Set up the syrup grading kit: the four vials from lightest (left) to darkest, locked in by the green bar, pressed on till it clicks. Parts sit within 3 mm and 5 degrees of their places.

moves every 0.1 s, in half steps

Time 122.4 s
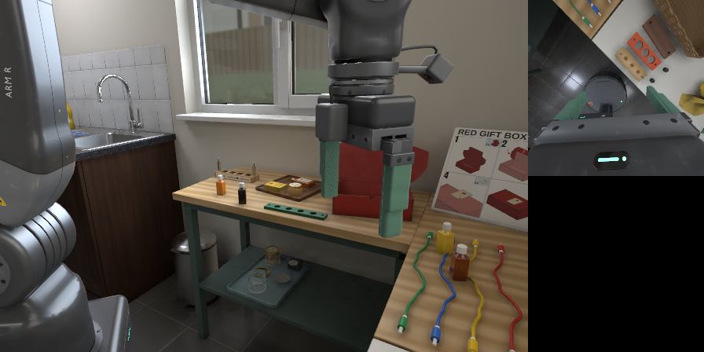C516 R526534338500600500532500405110e440443350

R498498500
B502502500
R498500500 B506507500
B512515500
B518522500
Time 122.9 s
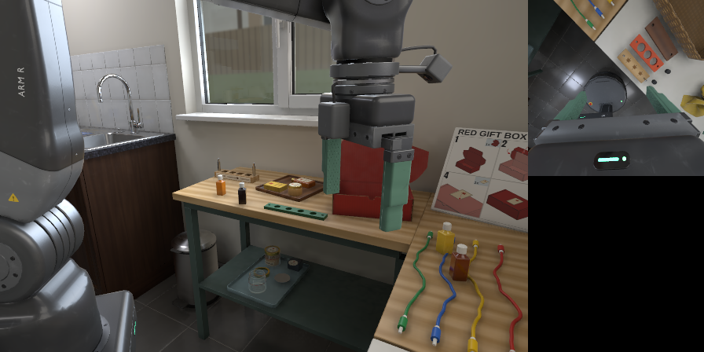C516 R528534343500600500532500405110e442443353

B524529500
B529534500
B533539499
B536544499
B539548500
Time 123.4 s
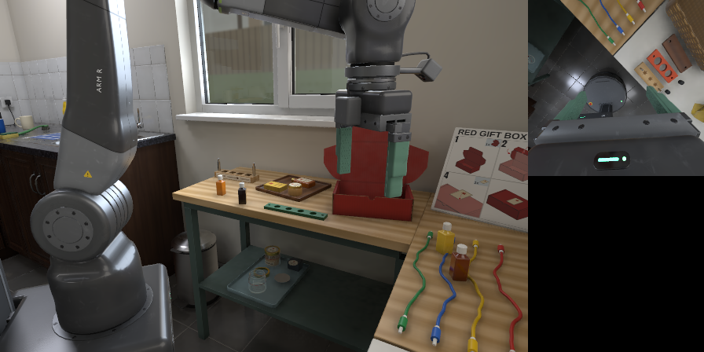C516 R538534369500600500532500405110e451443377

B541550500
B543552500
B543553500
B543552500
B542550499
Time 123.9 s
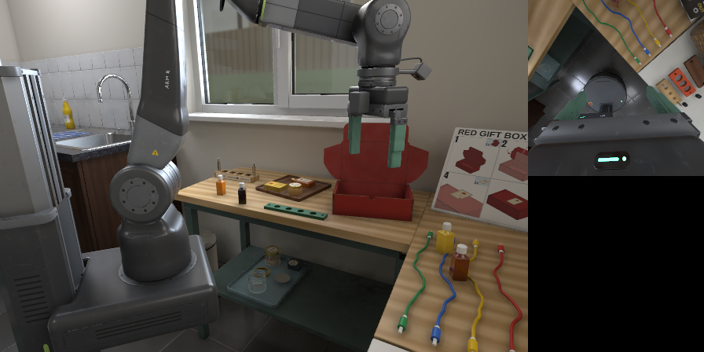C516 R551534404500600500532500405110e464443412

B540548499
B536544500
B533540500
B529535500
B524529500
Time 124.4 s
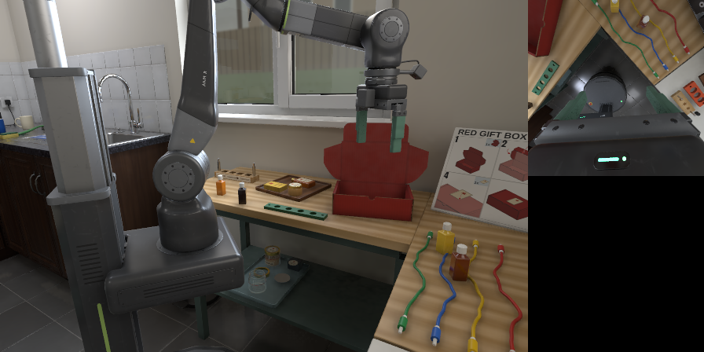C516 R562534431500600500532500405110e475443440

B518523500
B513516499
B507508500
hold
hold
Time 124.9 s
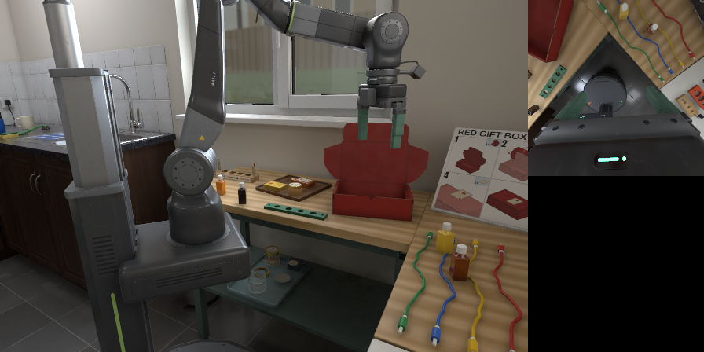C516 R564534438500600500532500405110e479443449

hold
hold
hold
hold
hold
R516512501500500500460
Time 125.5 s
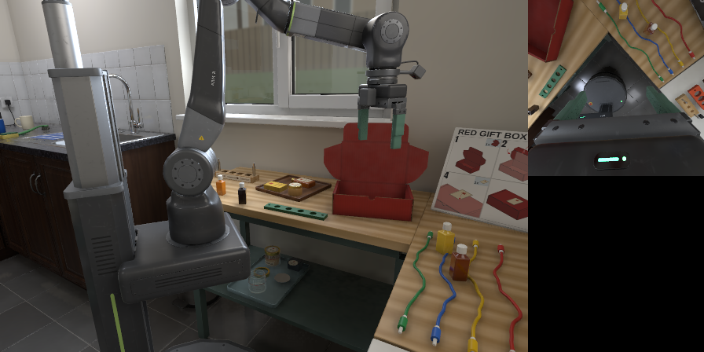C516 R565534437500600500532500405110e479443449

R537528504500502500460
R562544508500502500460
R581554511500504500500
R595564510500506498500
R601568511500506498469
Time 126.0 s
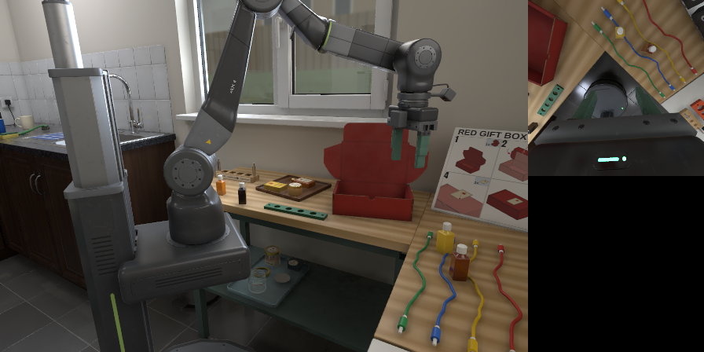C516 R586549440500600500528500404061e499450451

R601572511500508498500
R597576512500508498500
R587578510500506498500
R572578508502506498500
R552570506
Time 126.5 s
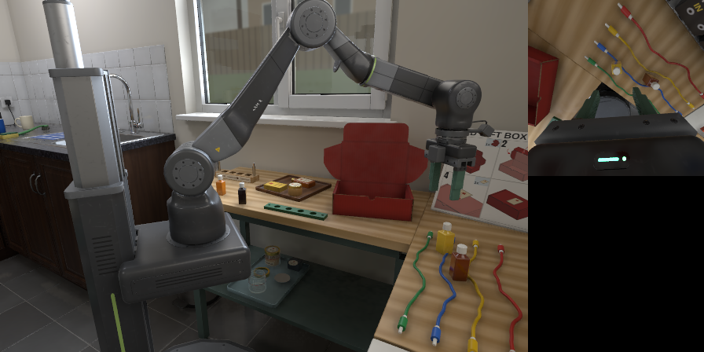C516 R610571442499600500522500402060e526468453

R533560505500502498500
R517546503
R507534503
R502522502
R500514500
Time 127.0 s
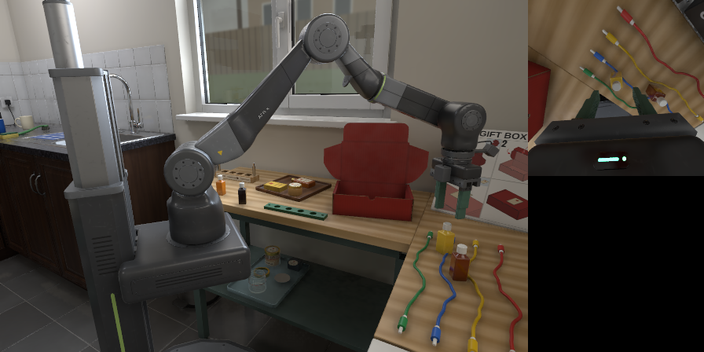C516 R613581443500600500521500402060e534476453

R498506500
R498502500
hold
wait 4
R496496501
hold
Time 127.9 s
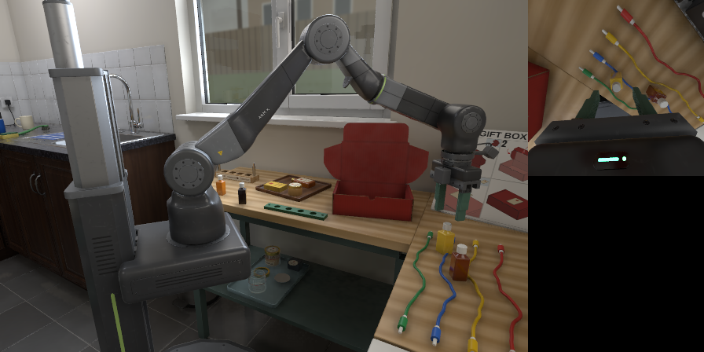C516 R614582442500600500521500402060e534476453

R496496501
hold
hold
R498524498
R498550498500498500500
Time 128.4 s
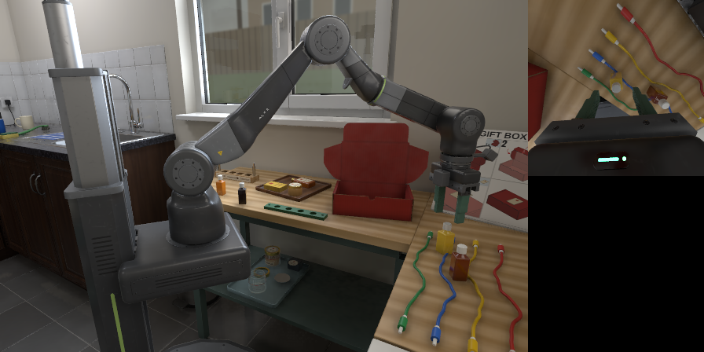C516 R613586442500600500521500402060e534477453

R498564498
R496566501
R498558500
R498542500
R498520500
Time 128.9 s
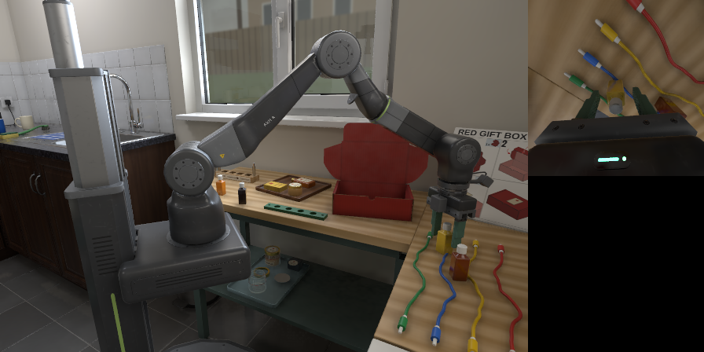C516 R613601442500600500522500402060e540485454

hold
R498498500
hold
R498498500500500500460
R498498500500500500460
R498498500500500500460
hold
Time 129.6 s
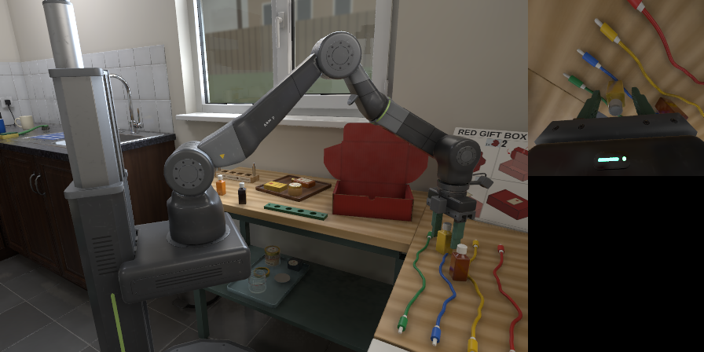C516 R613601442500600500522500402046e541485454

R498498502500500500460
R498498500500500500472
R498494500
R498476500
R497454505
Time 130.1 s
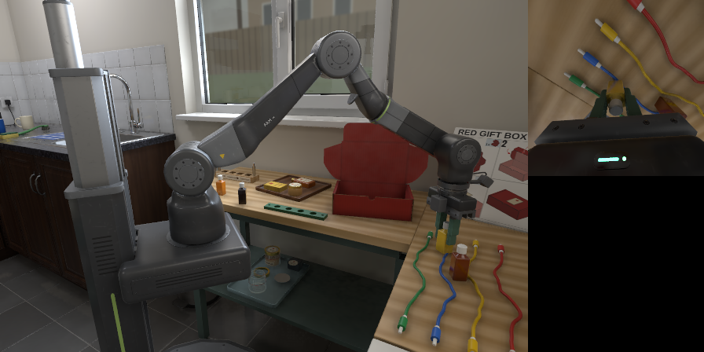C516 R613599442500600500522500402028e540484454

R488440514500498500500
R474434525500496500500
R459432543500490500500
R446436562500484500500
R432444576500480500500
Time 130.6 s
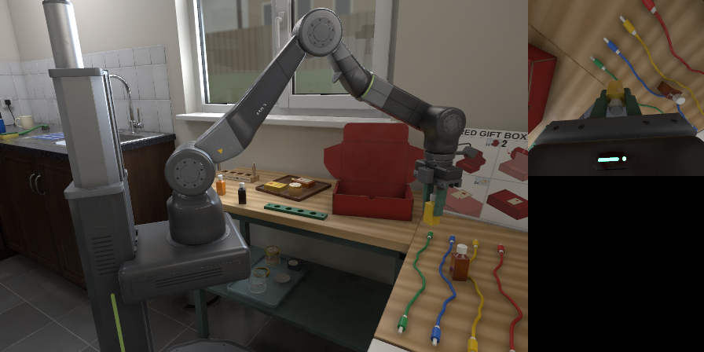C516 R605582452500600500529500404028e528471458

R425448584500478500500
R423454586500474500500
R421460586500470502500
R422466588500468502500
R422470588500468500500
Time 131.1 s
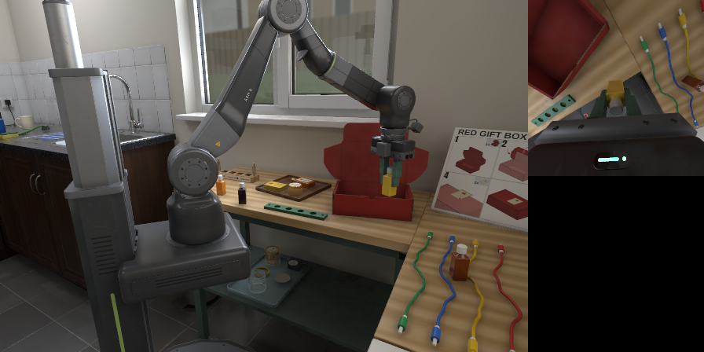C516 R584571475500600500553500415028e509458467

R420472589500466500500
R419474587500462502500
R421478586502462502500
R422480588502462500500
R422482588500460500500
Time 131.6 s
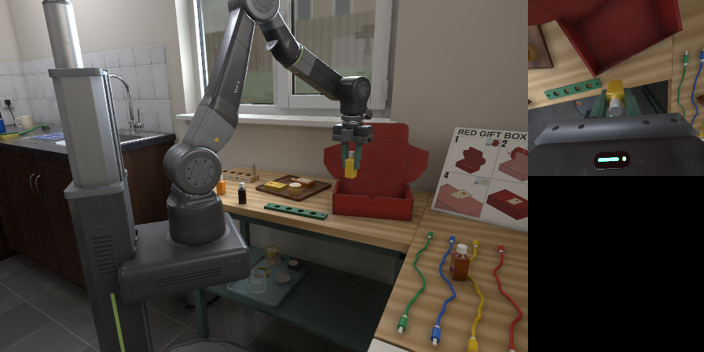C516 R563564500500600500579500439028e492450474

R421482586500458502500
R423484586502458502500
R423486586502458500500
R423488586500458500500
R421490584500458502500
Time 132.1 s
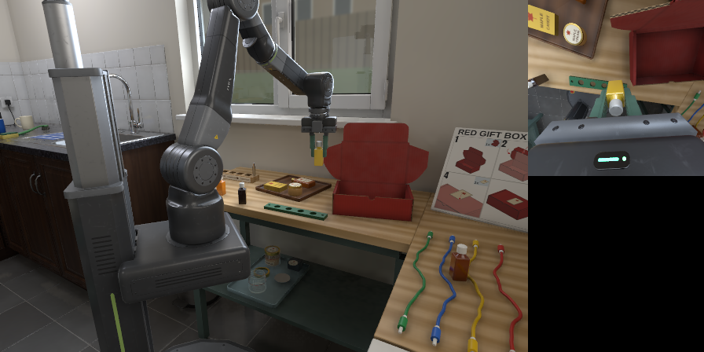C516 R541561524500600499597499475028e480448480

R423492586500458502500
R423492586502458500500
R423494586502458500500
R423494586500458502500
R423496586500460502500
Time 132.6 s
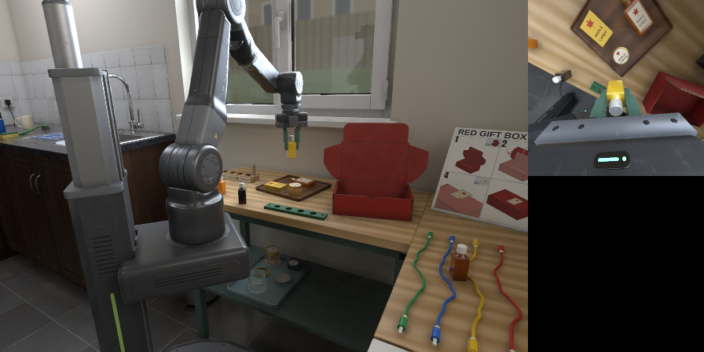C516 R520559548500600499599500515028e472449488

R422496588502460500500
R421498586502460500500
R421500586500460502500
R423504586500462502500
R422504588502464500500
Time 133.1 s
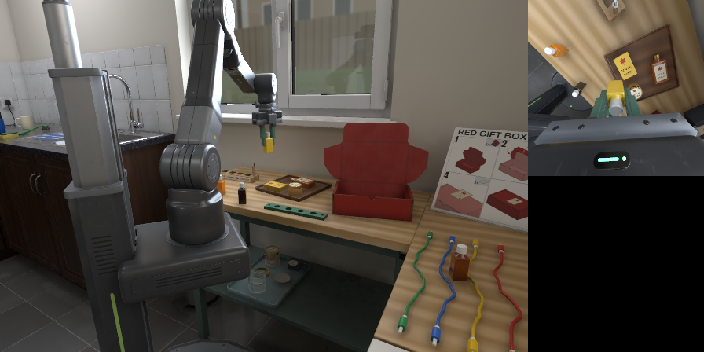C516 R498559573500600499586500551028e465454501

R420504589502466500500
R420508589500466502500
R422512588500468502500
R422512588502472500500
R420514589502474500500
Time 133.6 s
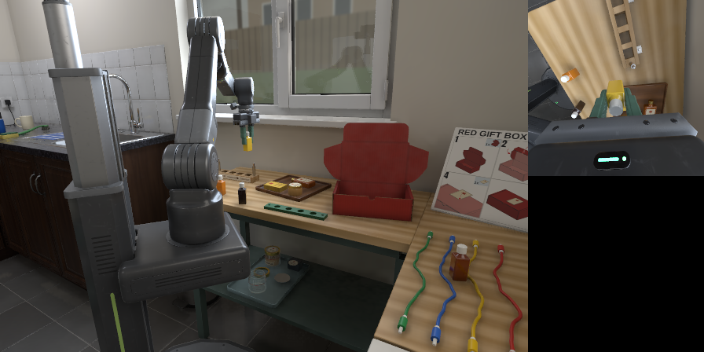C516 R476562598500600499567500575028e456464517

R420520589502476502500
R422526588500480502500
R423530586500484500500
R428538579502490500500
R437542569
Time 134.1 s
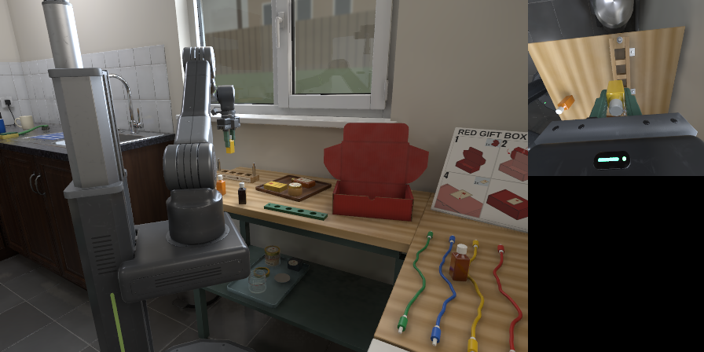C516 R455570623500600499553500585028e445484535

R452546555
R468552536
R483558517
R495562505
R500552500
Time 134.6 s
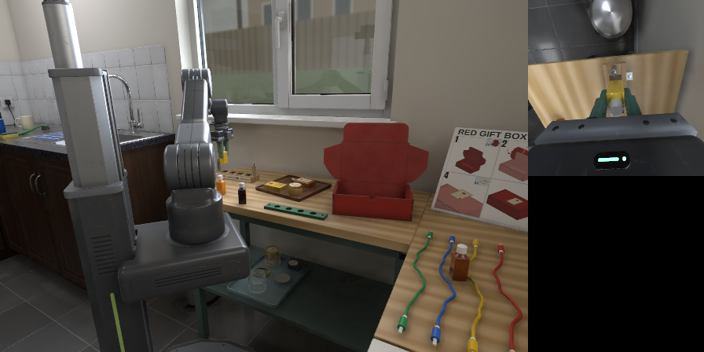C516 R447586632500600500553500585028e441499544

R500538498
R500518498
hold
hold
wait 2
R501498496
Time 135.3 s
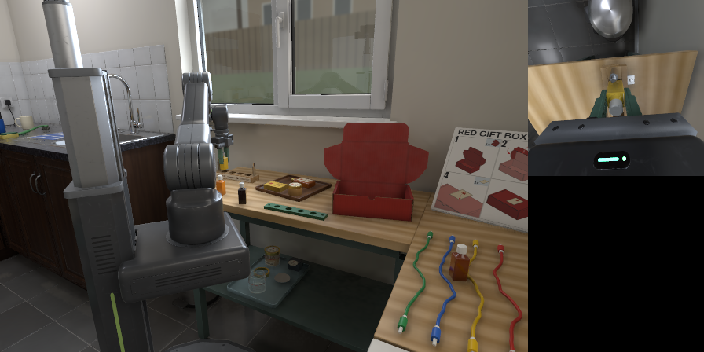C516 R447591632500600500553500585028e441501545

R503498495
hold
hold
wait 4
R502500498
R501502496
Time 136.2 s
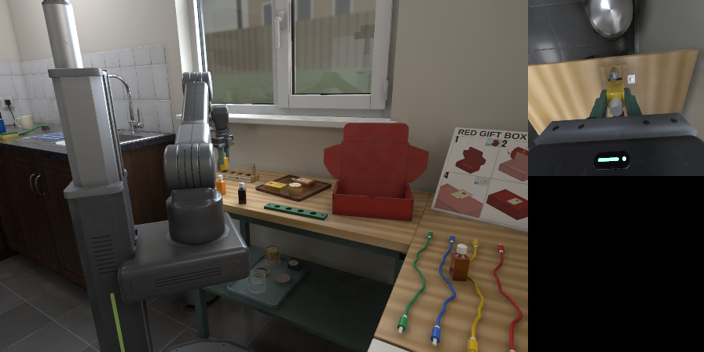C516 R447592632500600500553500585028e441500545

R499506496
R500506498
R500508498
R502510498
R500510498
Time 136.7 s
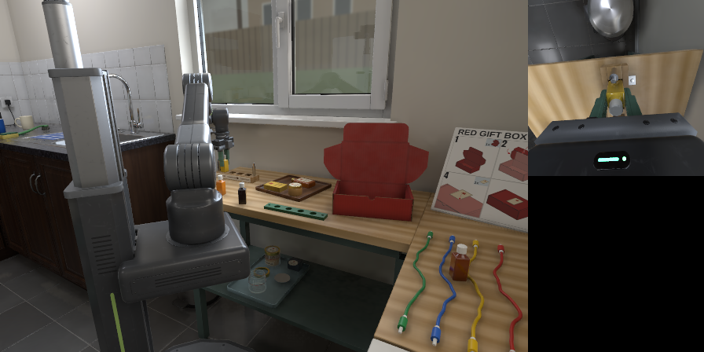C516 R447594631500600500553500585028e441501545

R500510498
R500508498500498500500
R502508498
R502508498
R500510498
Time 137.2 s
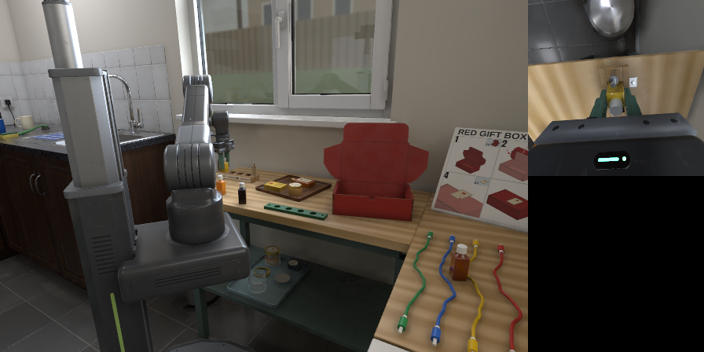C516 R447598631500600500552500585028e441503546

R500510498
R500506498
hold
hold
R500498498500500500532
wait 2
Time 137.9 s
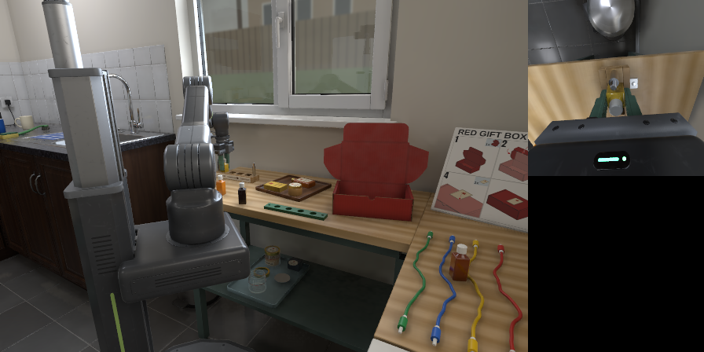C516 R447599631500600500552500585029e441504546

hold
hold
hold
R502494498
R502476498
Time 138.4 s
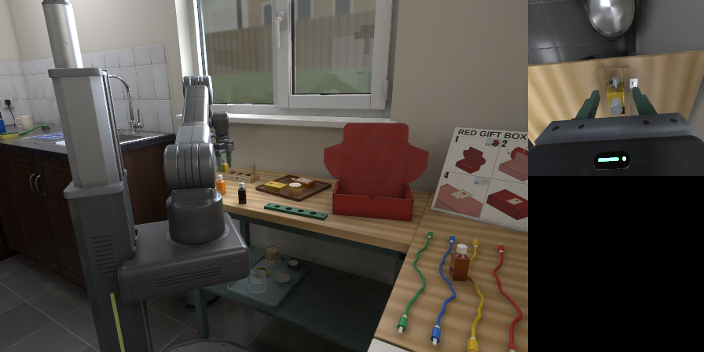C516 R447598631500600500552500585060e441504546

R502456498
R499434496
R501420492
R500420478
R503426459500498500500
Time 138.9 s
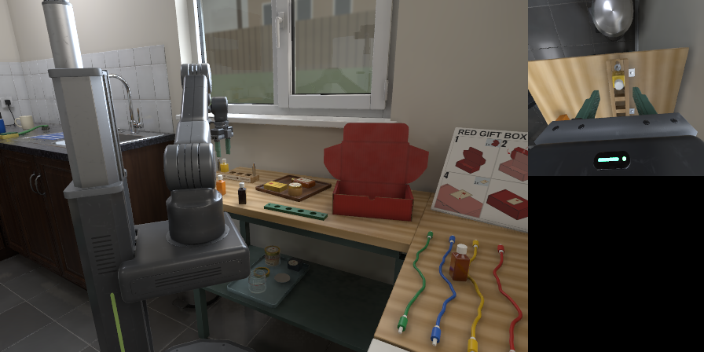C516 R447579628500600500552500586060e441494541

R504428437500496500500
R506432418500494500500
R508444401500492500500
R508458389498492500500
R507474383498492500500
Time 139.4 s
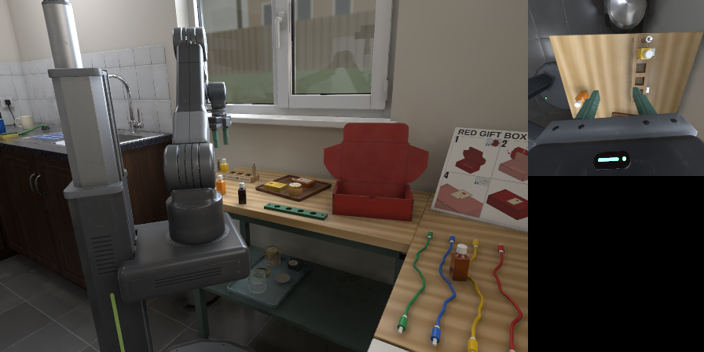C516 R449565603500600500546500589060e443469521

R506492381500492500500
R507510383500492500500
R508524391498494500500
R507538408498496500500
R505546424498496500500
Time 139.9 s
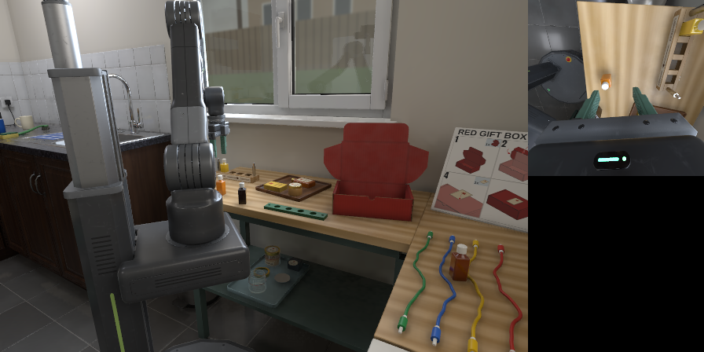C516 R450569576500600500541500591060e445455503

R505546446
R504544465
R503536479
R502526488
R501518494
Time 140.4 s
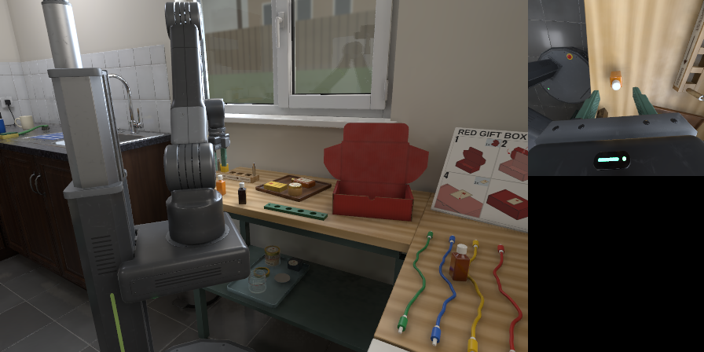C516 R451581567500600500540501592060e444455503

R500510498
R500504500
hold
hold
R502504498
R502524500502498500500
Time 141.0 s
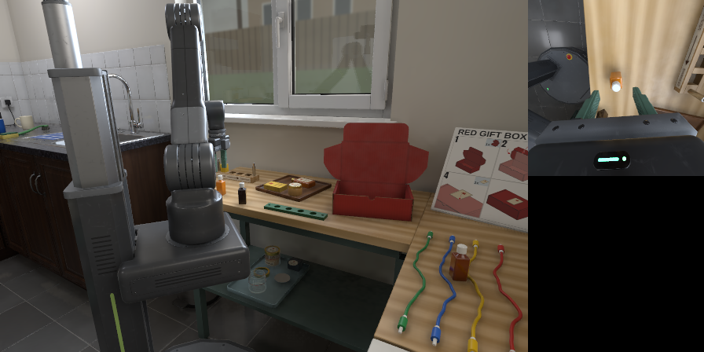C516 R451582567500600500540500592060e444456505

R500546500
R500562500
R502568498
R502558498
R500542498
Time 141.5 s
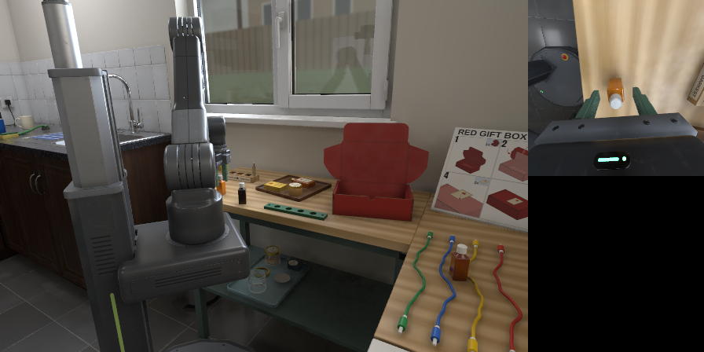C516 R451597567500600500539500592060e443463515

R500522498
hold
hold
hold
R502498500500500500460
R502498500500500500460
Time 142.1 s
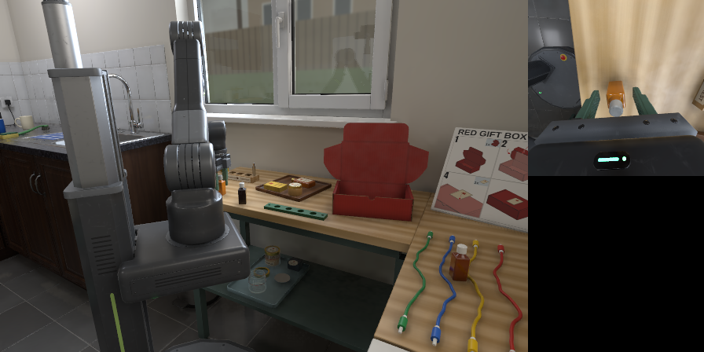C516 R451601568500600500539500592060e442465517

R500500500500500500460
R500500498500500500460
R500498498500500500469
hold
R500496500
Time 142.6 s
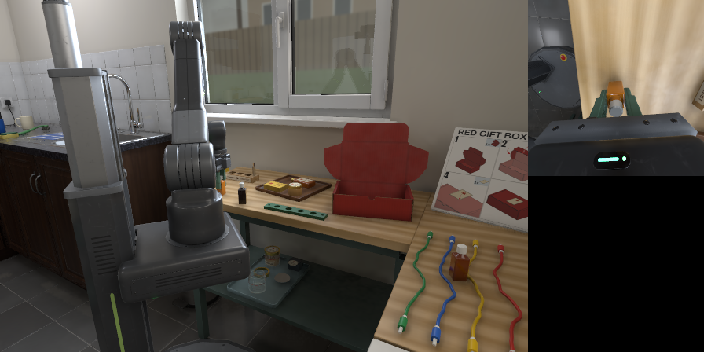C516 R451601568500600500539500592028e442465517

R502478500
R502458500
R501438508
R502426524500502500500
R506422546500504500500
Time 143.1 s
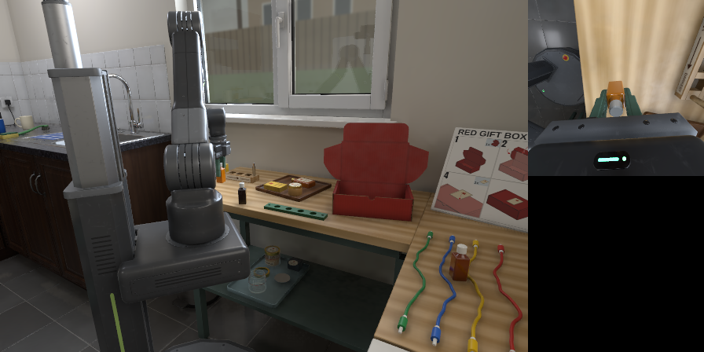C516 R451586572500600500540500592028e444460510

R507424564500506500500
R508430582500508500500
R510438596500508500500
R512454606500508502500
R510470610500510502500
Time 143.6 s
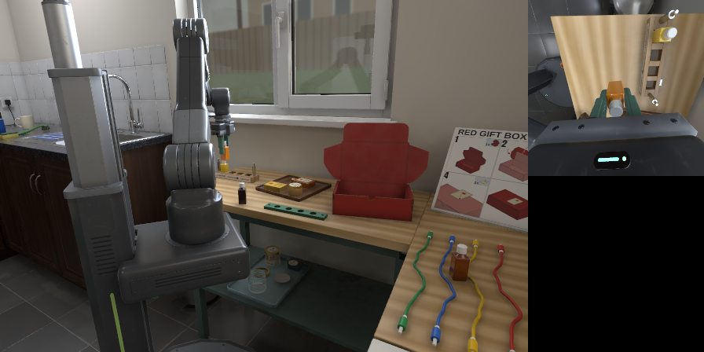C516 R453571594500600500546500589028e446464516

R510490606502510500500
R511506600502508500500
R508522586
R508536574502504500500
R505546556
